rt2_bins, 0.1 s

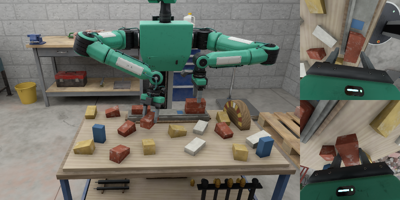R 558 -116 100, 26 -15 -95, 51 86 1, 52. L 416 150 149, 0 0 -100, -100 -5 0, 70. Base. Camera 1513 -155 661, -90 4 -43, 4 100 0

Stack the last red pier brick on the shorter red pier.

0 115 124 137 128 128 104 158 145 129 131 128 128 153 93 128 128 128
